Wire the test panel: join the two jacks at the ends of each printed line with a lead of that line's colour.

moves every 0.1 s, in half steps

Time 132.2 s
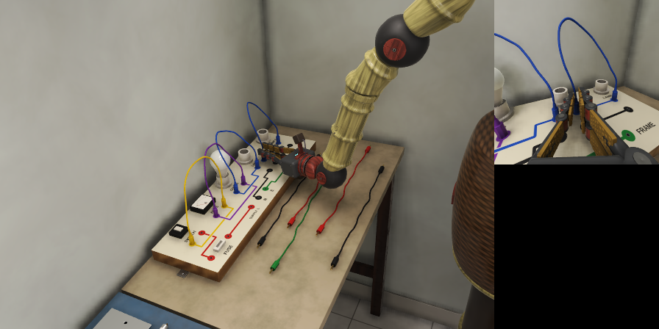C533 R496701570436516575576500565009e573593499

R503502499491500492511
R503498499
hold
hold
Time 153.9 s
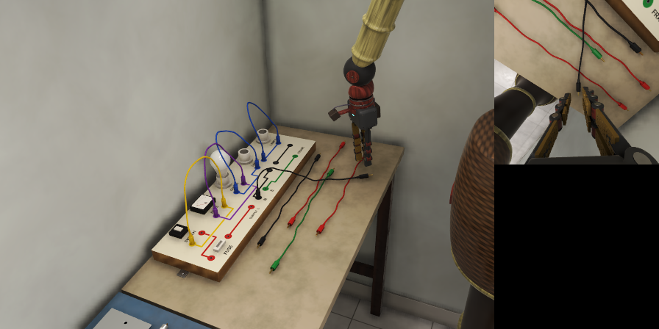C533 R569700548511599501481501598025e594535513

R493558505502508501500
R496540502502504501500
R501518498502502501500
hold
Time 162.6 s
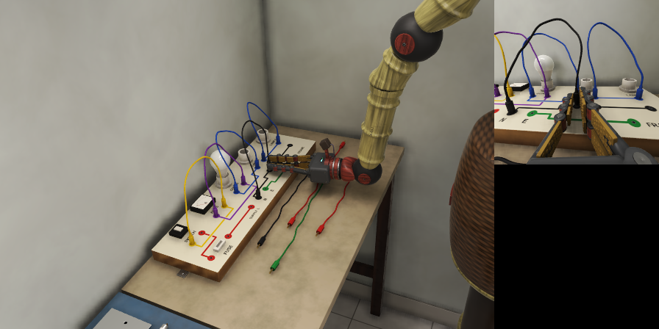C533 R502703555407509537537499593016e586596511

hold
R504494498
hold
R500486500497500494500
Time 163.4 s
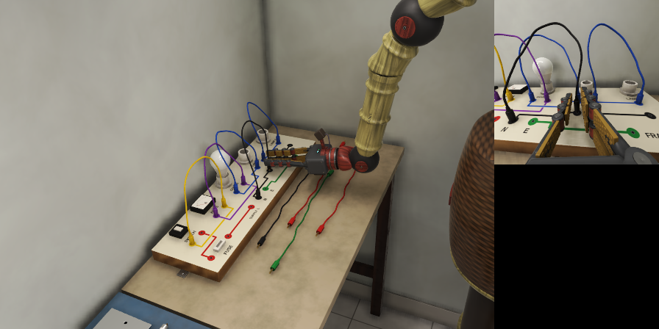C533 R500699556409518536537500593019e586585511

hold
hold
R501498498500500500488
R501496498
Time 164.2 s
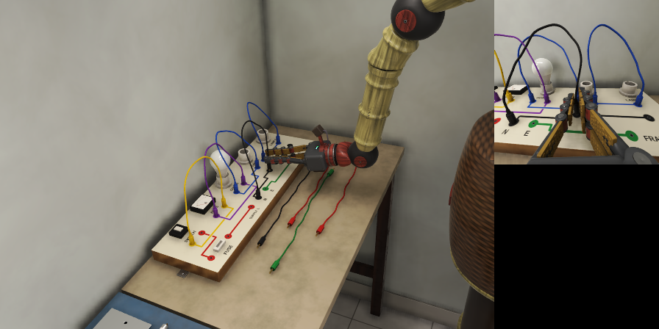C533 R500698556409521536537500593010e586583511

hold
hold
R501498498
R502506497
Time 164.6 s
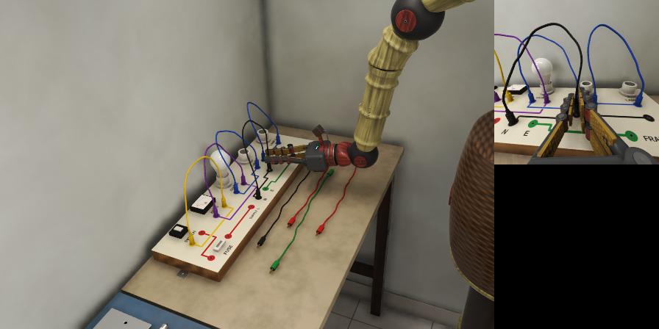C533 R500698556409520536537500593009e586583511

R505516496
R506528494
R507536492
R508544491
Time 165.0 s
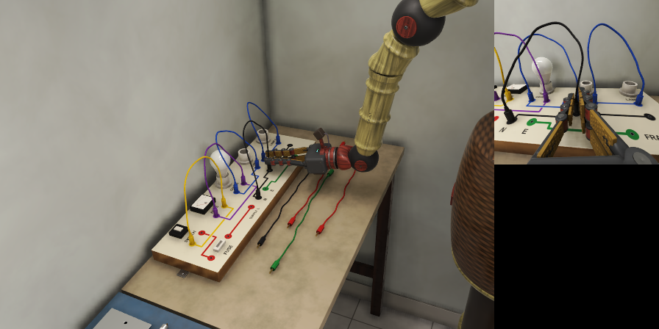C533 R500699556409517536537499593009e585587511

R511548490
R510542492
hold
R511540490493500492500
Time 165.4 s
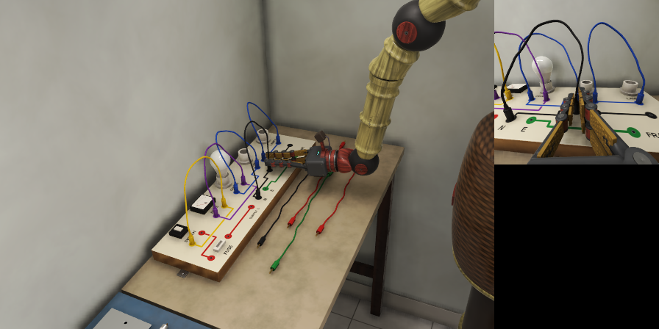C533 R500700556408515536537499593009e585590512

hold
hold
R506520494
R502502497494500490511
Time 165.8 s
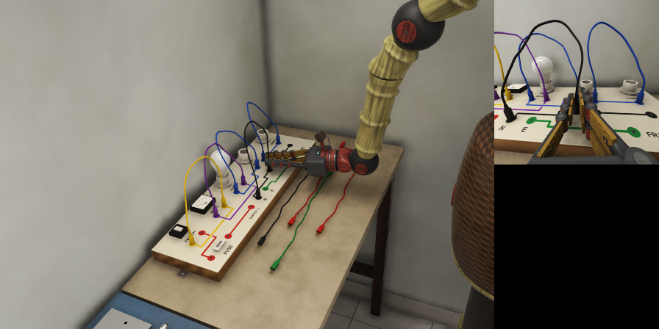C533 R500700556408517536537500593009e585589512

R499498497
hold
hold
hold
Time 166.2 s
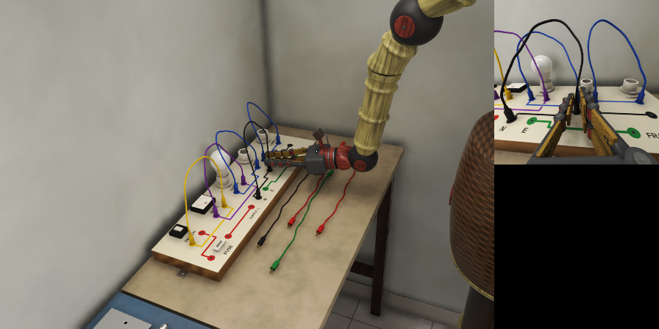C533 R500700556409519536537500593017e585586512

hold
hold
hold
hold
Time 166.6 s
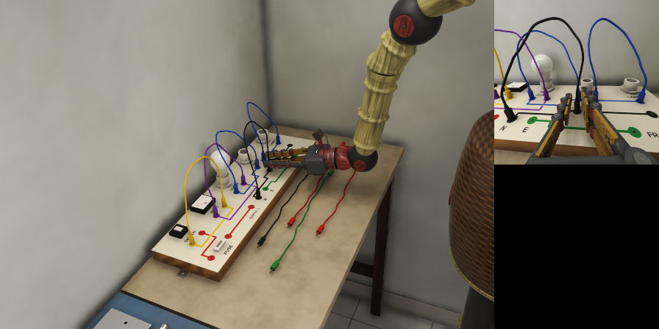C533 R500701556409520536537500593020e585586511

hold
R503496499
hold
hold
R503498499
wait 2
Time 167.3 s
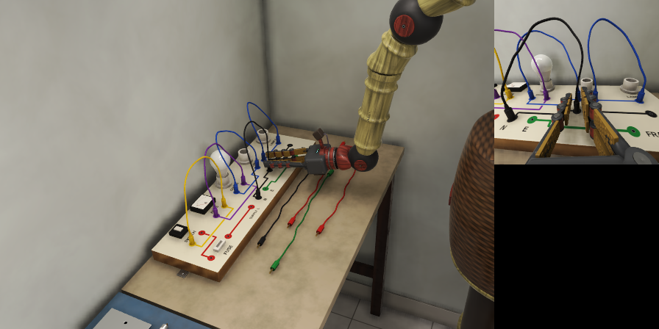C533 R500701556409520536537500593020e585586512

R522492490
R546484481499496495500
R571470474494486483500
R580450475490472469500
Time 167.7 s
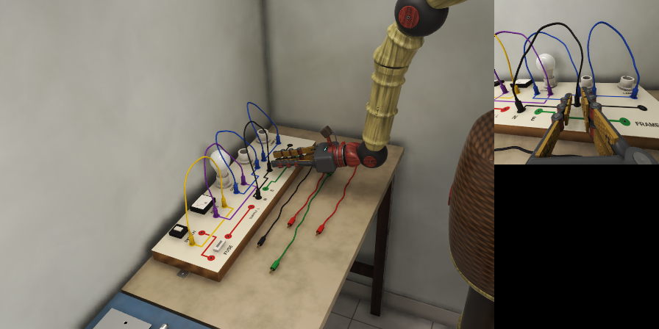C533 R508698553409525532533500594020e590579513

R579446476489464459500
R568446482491458453500
R555454488493456449500
R546458497498456448500
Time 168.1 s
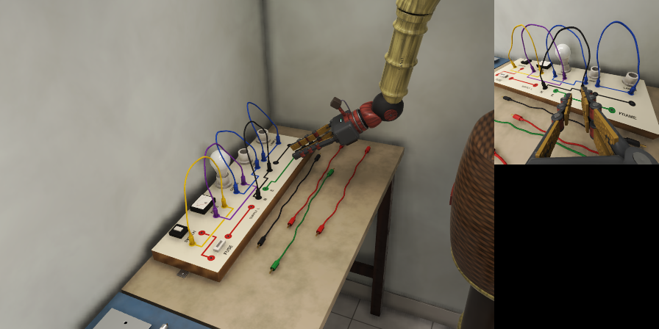C533 R522688548416554506507500600020e601552517

R541466505502456448500
R538470515506456450500
R535478527511456453500
R534486534515456455500
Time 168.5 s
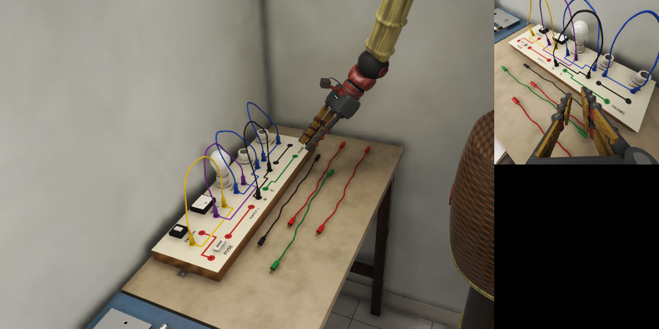C533 R530683551440579487477499597020e599535521

R531492539518456457500
R526496543521454459500
R523500548525454461500
R521506552528454463500
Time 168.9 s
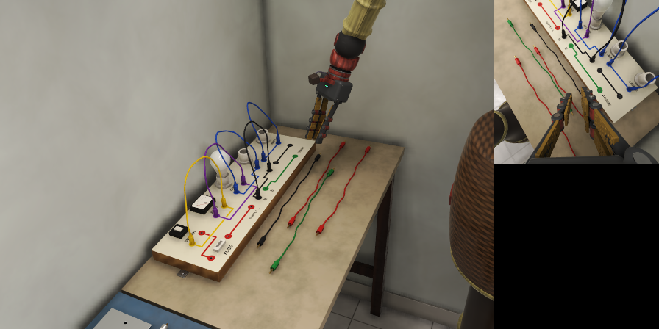C533 R535683560468594484447496585020e592530525

R520512553533454468500
R520520553536452470500
R518536552538452474500
R514554552536454477500
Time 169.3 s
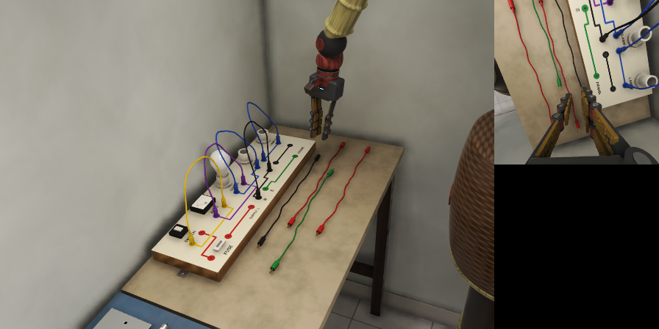C533 R540688571491600500422493562020e585532526

R505574540528466484500
R496580527518480492500
R492568514
R493546505504496500500
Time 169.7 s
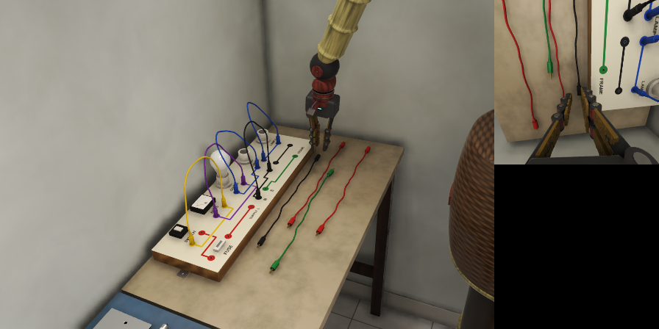C533 R540703577497599512412492547020e579544529

R496520500
R499504497
hold
hold
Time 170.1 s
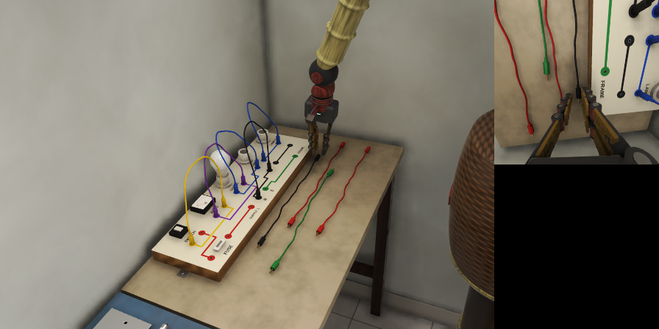C533 R539706578497599513411491546020e578547529

hold
hold
hold
R499496497
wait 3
R501500498502500501500
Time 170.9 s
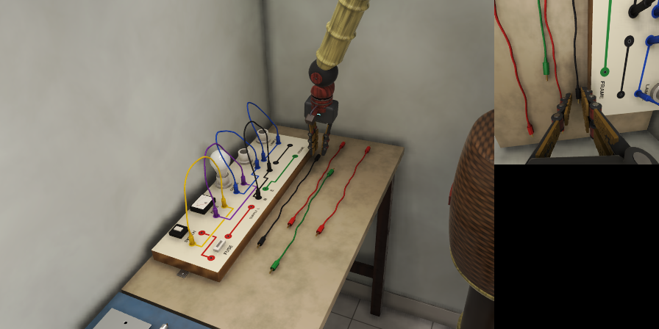C533 R539706578497599513411491546020e578547529

R499504497
R498508499502500504500
R497506501
R499506502502500504500
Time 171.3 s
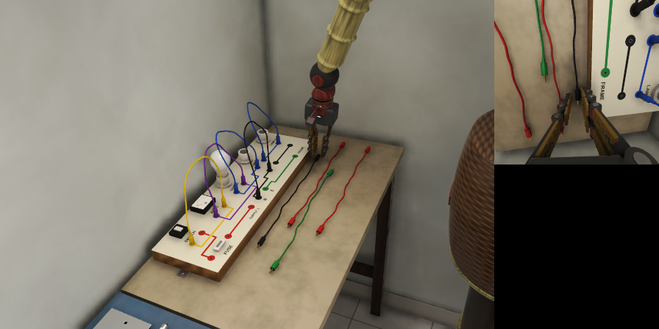C533 R538708578495599514412489546020e578549529

R500506500502498504500
R501510498
R500508500
R500508500502500501500
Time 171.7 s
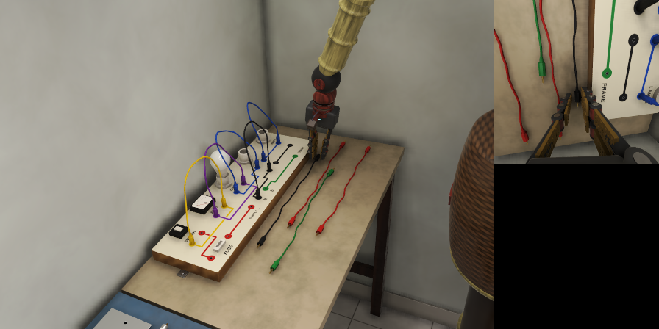C533 R538711578494599515411487545020e578550530

R501508498
R502510497
R501508498
R501508498
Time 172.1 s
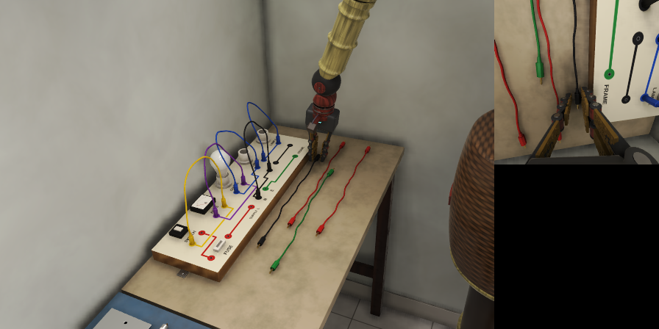C533 R538713579493599516411487545020e578552530

R501496498
hold
hold
hold
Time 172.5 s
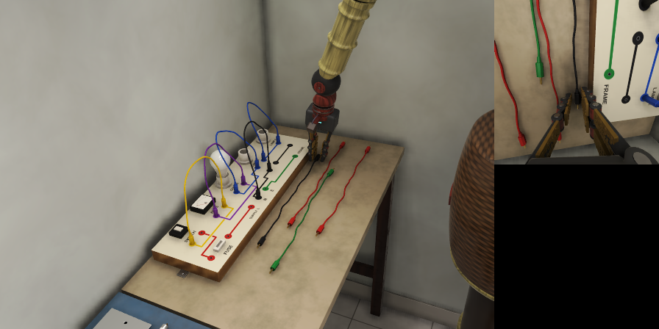C533 R538713579493599516411487545020e578552530

hold
hold
R502498497497500494500
R502500497494500487500
R499500497491500483500
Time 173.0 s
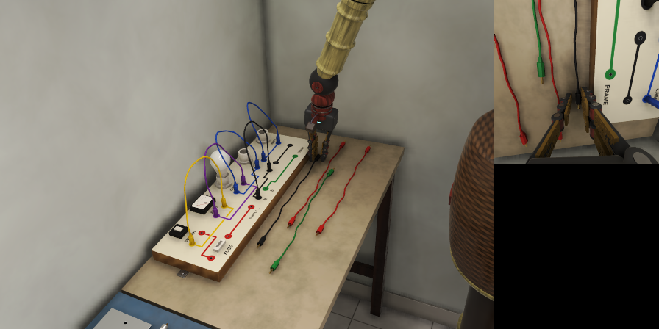C533 R538713578497599514411491545020e577553531

R499500497491500483500
R502500497
R504500498498500496480
R504500498500500500500
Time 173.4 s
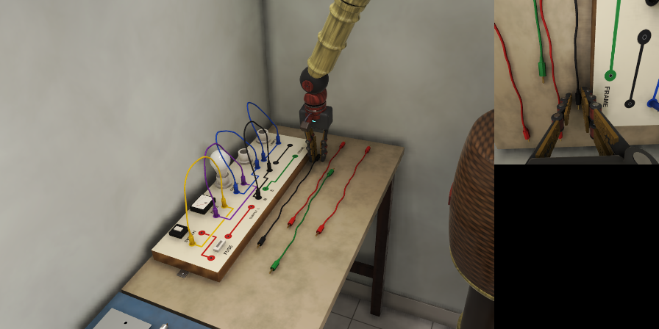C533 R538713579505599509411500545020e575555531

hold
hold
hold
hold
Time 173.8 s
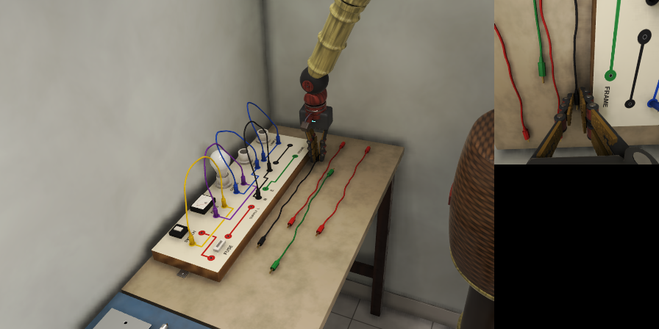C533 R538713579505599509411500545013e575556531

hold
hold
hold
hold
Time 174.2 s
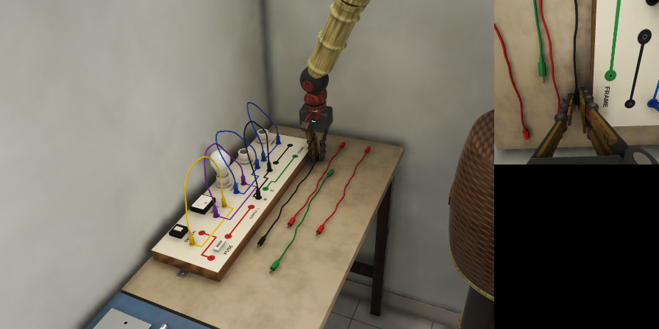C533 R538713579505599510411500545012e575556531

R505476496500502500500
R505452496497506501500
R504428500489520507500
R508426498479538513500
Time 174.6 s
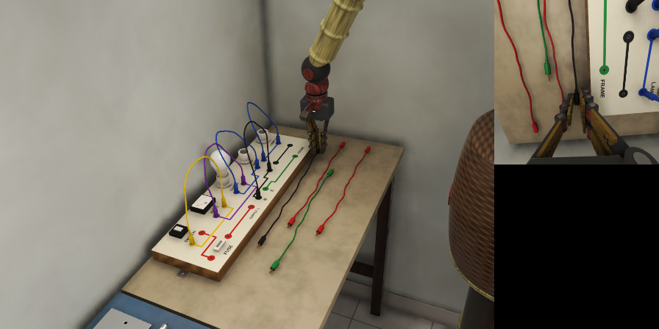C533 R539704578502600505415500553012e577549531

R510438499474550522500
R513452498471554525500
R514466496475554527500
R512470495478554529500
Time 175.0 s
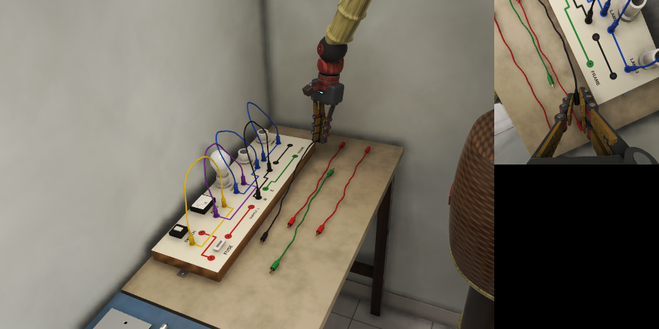C533 R541695578485598489440500580012e587542535

R513474494479552532500
R512474495483552534500
R511478493485552538500
R510484492488552540500
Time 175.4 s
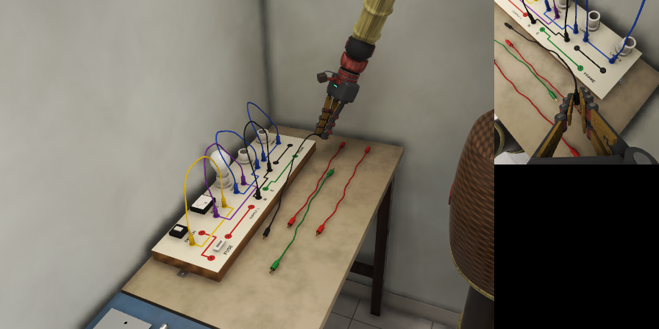C533 R543691577458590488473500596012e598539537

R506486494492550542500
R503490495495548544500
R500494496499546546500
R496498495502546548500
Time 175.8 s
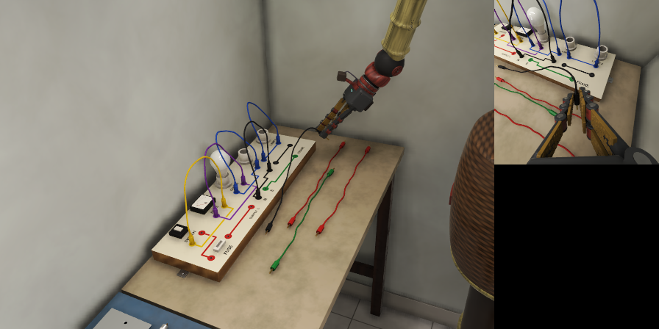C533 R543690576431573503506501600012e608543534

R491502499508544549500
R486506501513542549500
R482512503515540550500
R473512507517538550500
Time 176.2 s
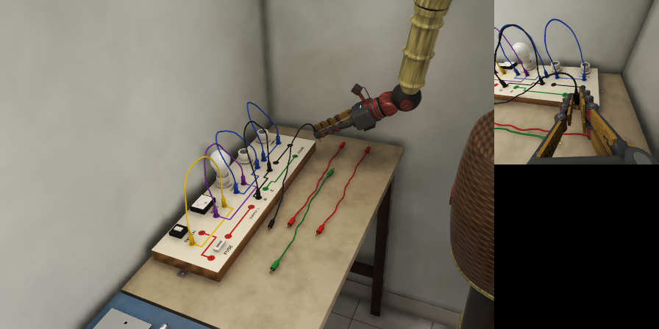C533 R539692577416545530533500594012e611558529

R457516519522538550500
R439516529524536546500
R430516536519526534500
R428514539515516522500
